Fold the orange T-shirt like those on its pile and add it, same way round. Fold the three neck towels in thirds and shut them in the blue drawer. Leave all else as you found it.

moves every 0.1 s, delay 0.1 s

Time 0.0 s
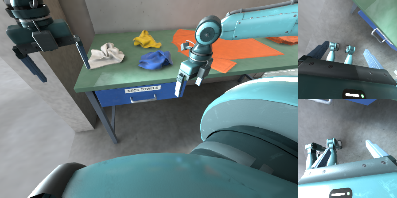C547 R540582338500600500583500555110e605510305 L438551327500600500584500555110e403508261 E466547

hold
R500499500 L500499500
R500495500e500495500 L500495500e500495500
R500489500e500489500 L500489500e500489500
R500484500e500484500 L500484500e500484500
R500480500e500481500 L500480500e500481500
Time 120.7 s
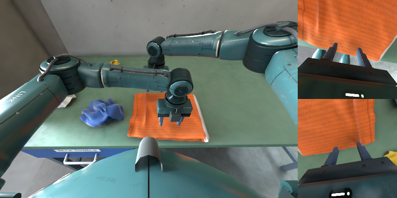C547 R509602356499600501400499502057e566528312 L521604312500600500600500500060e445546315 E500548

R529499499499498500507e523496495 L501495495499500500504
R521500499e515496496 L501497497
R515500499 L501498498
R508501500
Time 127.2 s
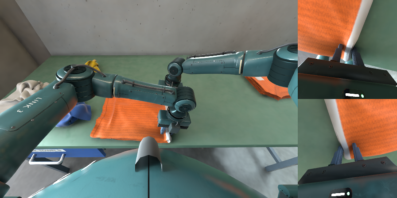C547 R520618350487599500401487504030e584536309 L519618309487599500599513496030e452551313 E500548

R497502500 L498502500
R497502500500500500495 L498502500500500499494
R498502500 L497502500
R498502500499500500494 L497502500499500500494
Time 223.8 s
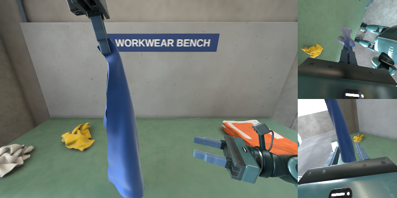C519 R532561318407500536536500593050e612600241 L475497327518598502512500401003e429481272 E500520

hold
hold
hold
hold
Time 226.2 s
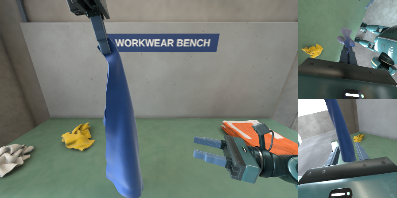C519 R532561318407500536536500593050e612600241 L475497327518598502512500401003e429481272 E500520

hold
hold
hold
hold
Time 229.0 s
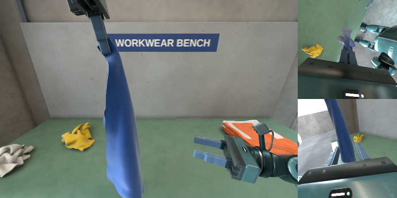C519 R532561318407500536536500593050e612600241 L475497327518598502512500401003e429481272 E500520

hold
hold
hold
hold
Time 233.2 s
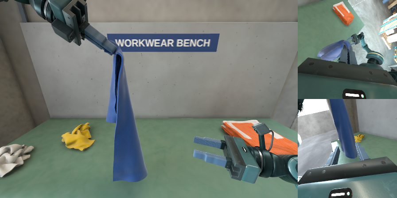C519 R532561318407500536536500593050e612600241 L478495334581558512540460418003e398493268 E500520

L501499503497496485500
L501499504497496485500
L501499504498496488500
L501499502499497491500
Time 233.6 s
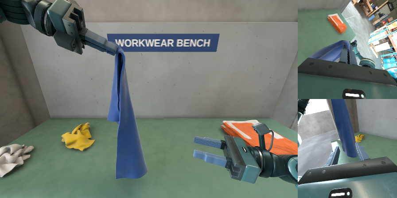C519 R532561318407500536536500593050e612600241 L478494335591539516535448422003e390499267 E500520

hold
hold
hold
hold
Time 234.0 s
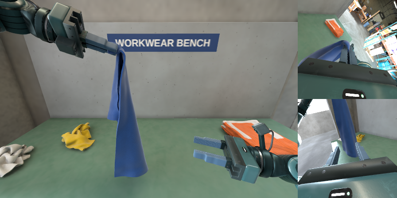C519 R532561318407500536536500593050e612600241 L479494336593531518533444424003e388502267 E500520

hold
L500500500499500499500
hold
hold
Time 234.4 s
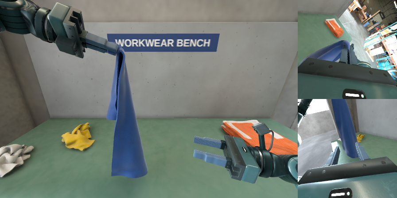C519 R532561318407500536536500593050e612600241 L479494336593531518533444424003e388502267 E500520

L500500500500500500500
hold
hold
hold
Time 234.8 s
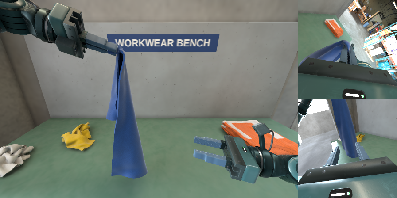C519 R532561318407500536536500593050e612600241 L479494336593531518533444424003e388502267 E500520

hold
hold
hold
hold
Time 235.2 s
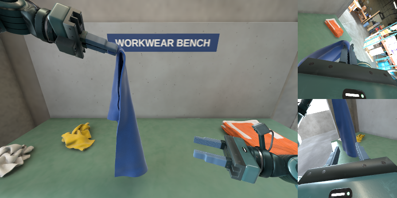C519 R532561318407500536536500593050e612600241 L479494336593531518533444424003e388502267 E500520

hold
hold
hold
hold
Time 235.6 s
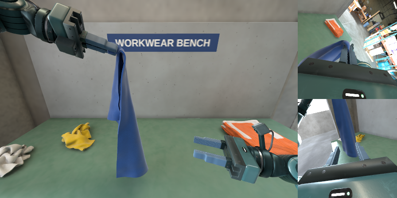C519 R532561318407500536536500593050e612600241 L479494336593531518533444424003e388502267 E500520

hold
hold
hold
hold
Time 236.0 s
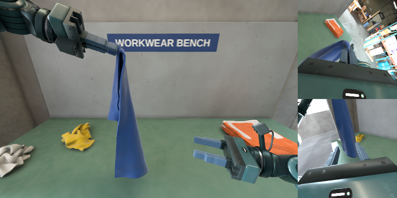C519 R532561318407500536536500593050e612600241 L479494336593531518533444424003e388502267 E500520

hold
hold
hold
hold
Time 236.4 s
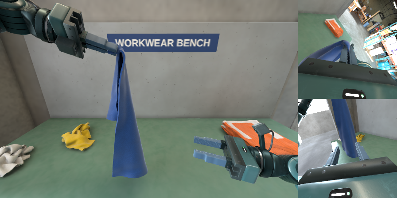C519 R532561318407500536536500593050e612600241 L479494336593531518533444424003e388502267 E500520

hold
hold
hold
hold
R500501500 L500499500501501502500
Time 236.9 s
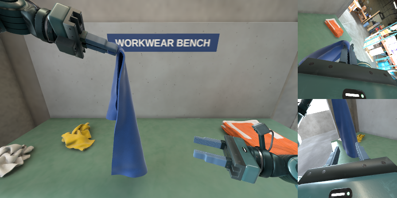C519 R532561318407500536536500593050e612600241 L479494336593531518533444424003e388502267 E500520

R500502500 L500499500502502504500
R500503500 L501499499504504507500
R500504500 L501499499505505509500e513489502
R500506500 L501499499506507512500
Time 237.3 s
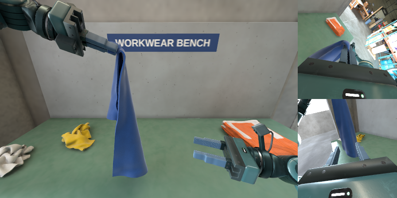C519 R532561318407500536536500593050e612600241 L479494336592536516534449421003e390500268 E500520

R500507499 L501499499507508514500
R499508499 L501499500508508515500
R499508500 L501499499508508515500
R499508500 L501499499508508515500
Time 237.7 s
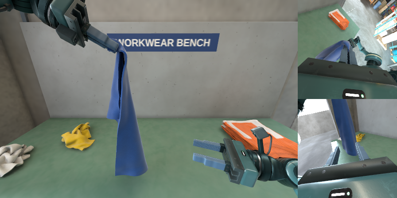C519 R532564318407500536536500593050e611601239 L479493335584553511533464413003e398494270 E500520

R499509499 L501498499508508515500
R500509499 L501498499508508515500
R500509500 L501499499508508515500
R499508500500499499500 L501499499508509513500
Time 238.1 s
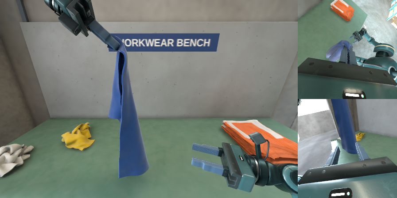C519 R532568318407500536536500593050e609604237 L480493335570571509527484405003e409488273 E500520

R499508500 L501498499508510512500
R499507499500500500500 L501499500508512509500
R499507499 L501499500509515506500
R499506500 L500499500509516505500
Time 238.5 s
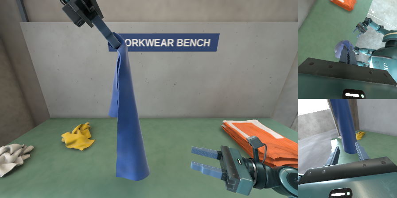C519 R532571318407500536536500593050e608604236 L480492334560580508515498401003e415487274 E500520

R499506500 L500499500509516505500
R500507499 L501499499509516505500
R500507499 L501499499508516505500
R499507500 L501499499508516504500
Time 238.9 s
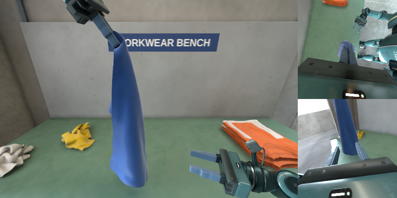C519 R531574318407500536536500593050e607606234 L480492334555584505488514402003e420487278 E500520

R499508500 L501500500508516504500
R499507500 L501499499508516505500
R499507499 L501499499509516505500
R499507499 L501499499509516505500
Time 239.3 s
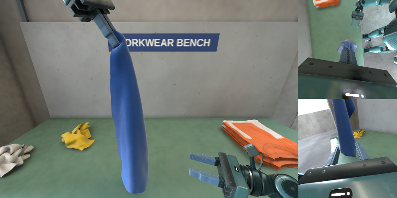C519 R531577318407500536536500593050e606607233 L481491334550587503463524410003e423487279 E500520

R499507500 L500499499508516504500
R499507500 L500499500508516505500
R499507500 L501499500508516505500
R500507500 L501499499509516505500
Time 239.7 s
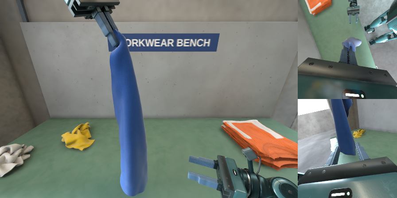C519 R530580317407500536536500593050e604608232 L481491334544590503441531425003e427487281 E500520

R499507500 L501499499509516504500
R499506499 L500499499509516504500e505496498
R499506499 L500499499508516505500
R499506500e500499498 L501498499508516504500
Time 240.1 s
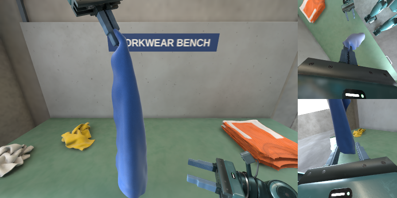C519 R530583317407500536536500593050e604609231 L481491333540592504425535443003e429487280 E500520

R499506500 L501499500507517502500
R499505500 L501500500507518501500
R499505500 L501499499507517501500
R499505500 L501499499507517501500
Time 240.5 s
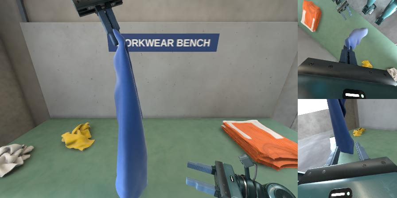C519 R530585317407500536536500593050e603609230 L481491333537593505413537468003e430487280 E500520

R499505500 L500499499507518501500
R499505500 L500499499506517501500
R499505500 L501499499506517501500
R499505500 L501499499507518501500
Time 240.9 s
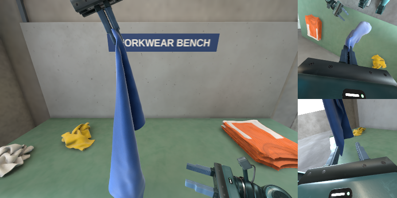C519 R529588317407500536536500593050e602610229 L481490333537593505407537495003e430487281 E500520

R499505500 L501499500507517501500
R498505500 L500499500507517501500
R498505500 L501499499507518501500
R499504500 L501499499507518501500
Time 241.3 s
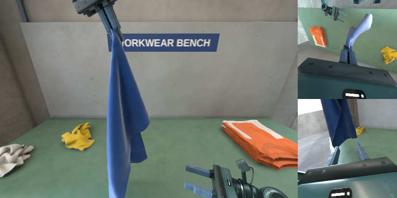C519 R529590317407500536536500593050e601611229 L482490333537593506410534527003e430488282 E500520

R499504500 L500499499507517501500
R499504500 L500499499507517501500
R499504500 L500499499506517501500
R499504500 L501499500506516501500
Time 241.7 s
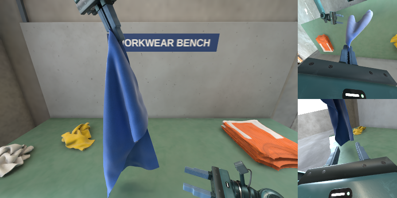C519 R528592317407500536536500593050e600611228 L482489332537593506420529553003e430489283 E500520

R499504500 L501499500506514501500
R499503500 L501499499505513501500
R499502500 L500499499504511501500
R499502500 L500500500503509501500
